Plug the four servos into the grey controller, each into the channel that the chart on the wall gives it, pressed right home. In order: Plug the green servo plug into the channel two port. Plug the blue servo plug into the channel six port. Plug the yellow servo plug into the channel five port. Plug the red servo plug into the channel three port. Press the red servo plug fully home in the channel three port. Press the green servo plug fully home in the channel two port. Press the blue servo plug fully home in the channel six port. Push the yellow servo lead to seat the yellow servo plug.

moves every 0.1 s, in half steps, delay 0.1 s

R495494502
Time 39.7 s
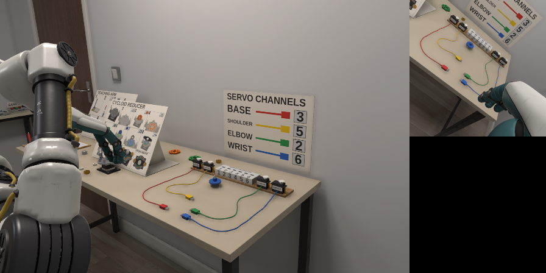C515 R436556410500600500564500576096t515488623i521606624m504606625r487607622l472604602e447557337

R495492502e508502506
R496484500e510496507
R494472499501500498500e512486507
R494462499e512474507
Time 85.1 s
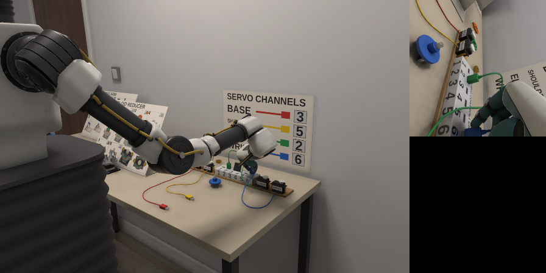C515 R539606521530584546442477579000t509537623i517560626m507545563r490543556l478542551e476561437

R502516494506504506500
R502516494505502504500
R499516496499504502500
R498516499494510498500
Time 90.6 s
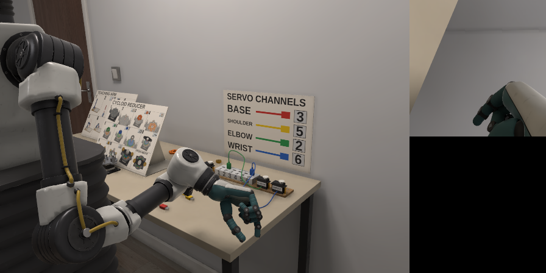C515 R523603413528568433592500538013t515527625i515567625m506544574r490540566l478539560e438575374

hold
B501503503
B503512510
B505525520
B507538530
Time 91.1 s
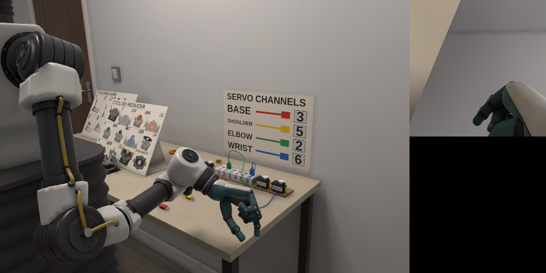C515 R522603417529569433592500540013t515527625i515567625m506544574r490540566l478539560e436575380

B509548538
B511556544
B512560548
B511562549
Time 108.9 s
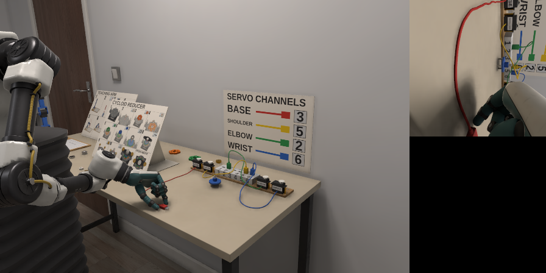C515 R460618482557568454563500578011t514529624i515565625m507544574r490540566l478539559e390566413

Rt501504500i501495500
Rt501504500
Rt501504500i501495500
Rt500501500i500498500
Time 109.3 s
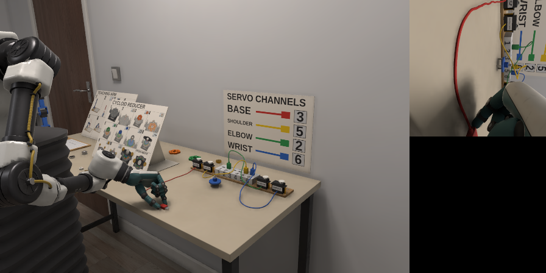C515 R460618482557568455562500578005t515533625i515562626m507544574r490540566l478539559e390566413

Rt501506498i501492497m500500499r500500499
Rt501513496i502486495m500500497r500500497l501500497
Rt501512496i502488496
Rt501507498i501494498m500500497r500500497
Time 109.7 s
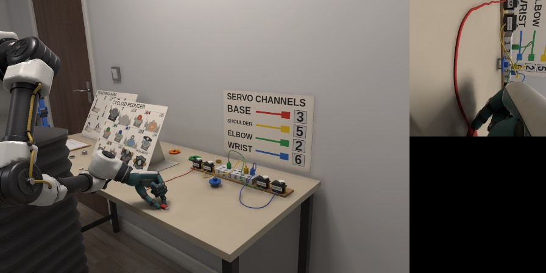C515 R460618482557568455563500578003t515534624i516560625m507544572r490540564l479539557e390566413

Rm500500497r500500497l501501498
Rm500500497l501501498
Rm500500497r500500497l500501498
Ri501493498m500500497r500500497l500500498
R500496503
R499486504m500500497r500501498l500501498
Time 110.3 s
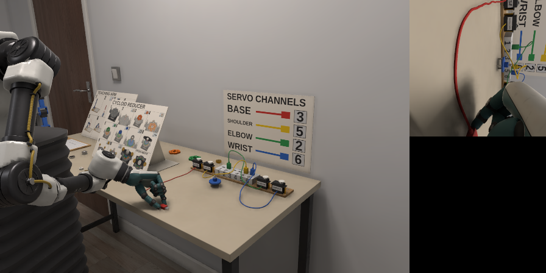C515 R460618482557568455563500578004t515533624i516560625m507544567r490540559l479540554e390566413

R501472506
R504458511504504501500m500500497
R509448517512508501500r499501499
R518438529520514503500
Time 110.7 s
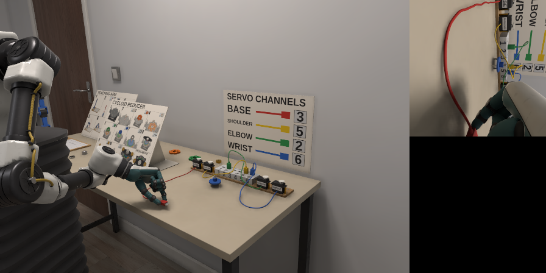C515 R461612483556570455564498577004t515533624i516560625m507544564r490541558l478541552e394566412

R528432539528520504500
R538430552536526505500
R545434560544530506500
R549440564546532506500t501508498r500501499
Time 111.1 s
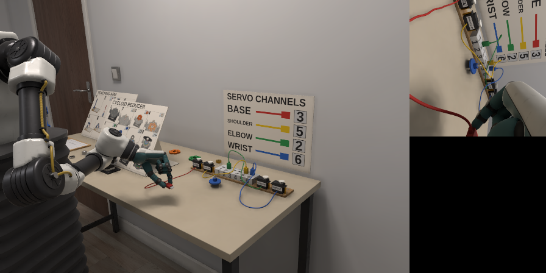C515 R467599492547581465575484564004t515533624i516560625m507544564r490541557l478541552e411565417

R552448563546534506500t501507498
R555456563546534506500
R556462561546534506500
R559466558546534506500
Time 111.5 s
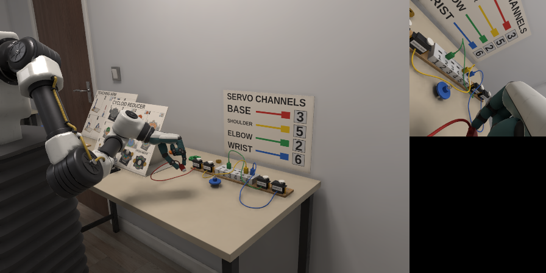C515 R479589506537592484589470536004t515534624i516560625m507544564r490542557l478541552e427564427

R560472557546534506500t501508498
R561478555545534504500t501507498
R562482551545534504500t501508498
R563486549548536504500t501507498l500500499
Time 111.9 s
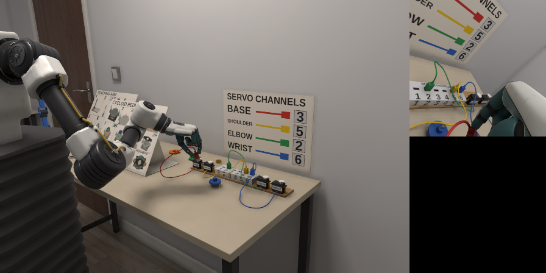C515 R492585518532594507595468502003t515534624i516560625m507544564r490542557l478541552e435564438

R562492543548536504500t501509497i501492497r500501499
R562498541545536504500t501511497i501490497m500501499
R562504538545534504500t502512496i502488496
R563514533545536504500t502514496i502487496
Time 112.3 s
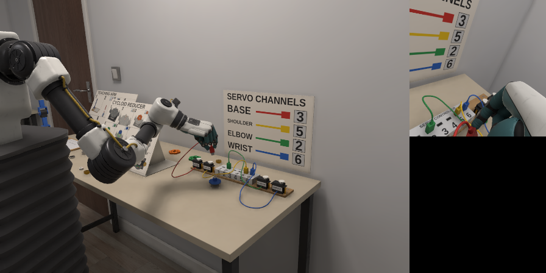C515 R506584527534589530591476467003t515534624i516560625m507545563r490543556l478542551e437566450

R562524528543536503500t502515495i503485495
R556538523542532502500t502516494i503484494
R547550518536528503500
R531556512526520502500
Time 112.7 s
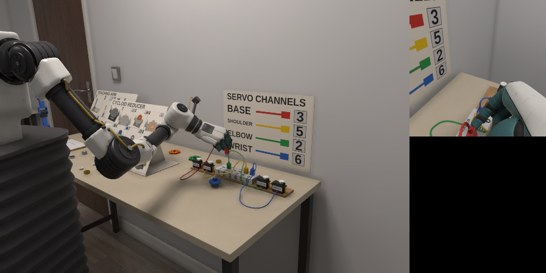C515 R519590534541578547580493441003t515535624i516560625m507545563r490543556l478541551e436568460

R518552506516512499500
R506544502508506499500
R500530500t502513496i502486495
R498514499t501508498i501491497
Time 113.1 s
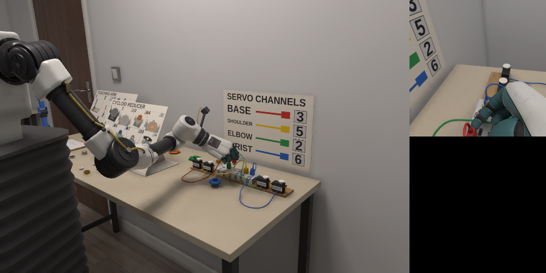C515 R523601535545573551575500434003t515535624i516560625m507545563r490543556l478541551e433571464

R498502499t501506499i501493498
Ri500493498
Rt501507498
Rm500499501
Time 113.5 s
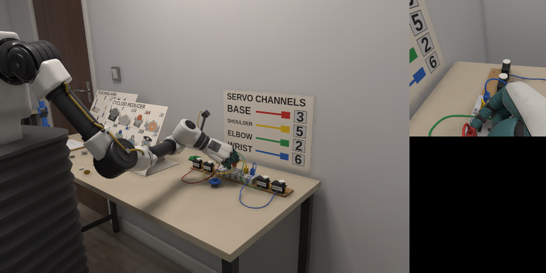C515 R523602535545573551575500434004t515533624i516560625m507545563r490543556l478541551e433571464

hold
hold
hold
R498496499
R497494498
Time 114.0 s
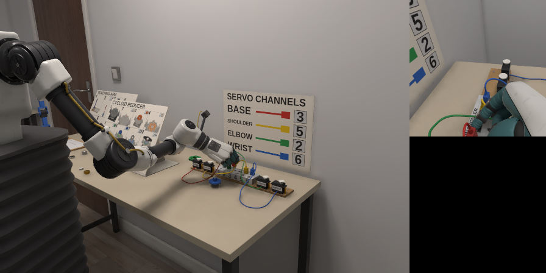C515 R523602535545573551575500434004t515533624i516560625m507544564r490543556l478541551e433571464

hold
hold
hold
R498500499500502500500
R498504499502502501500
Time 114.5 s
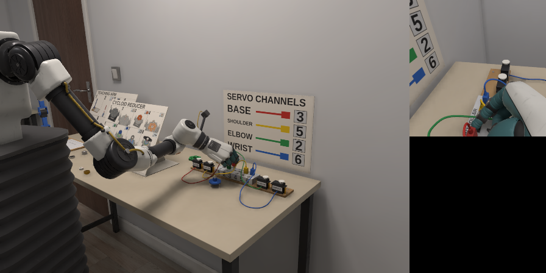C515 R523602535545573551575500434004t515533624i516560625m507544564r490543556l478541551e433571464

R498506499502502501500
R498504499
R497504500
R497504500
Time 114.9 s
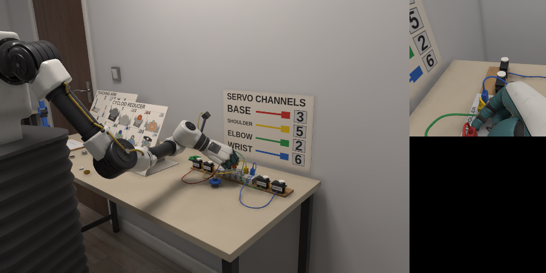C515 R523604535545573551574501433004t515533624i516560625m507544564r490543556l478541551e433571464

R497504500498500499500
R497502500
R497502500t501508498i502491498
Rt501510497i502489497
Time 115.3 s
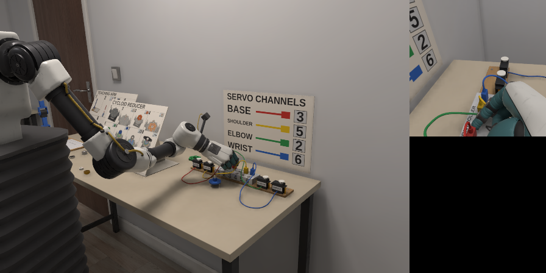C515 R523604535546573551574500433003t516534624i516560625m507544564r490543556l478541551e432571464

Rt501511497i502488496m500501499
Rt501513496i502486495
Rt501518494i503482493
R496504502497500498500t502526489i504474488
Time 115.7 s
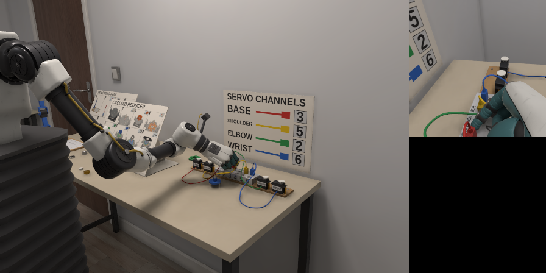C515 R523605535546573551574500433003t516534624i517560625m507545563r490543556l478541551e432571464

R496506505495500496500t502527489i504473488
R496508505495500496500i503473487
R498510503495500496500
R496512502
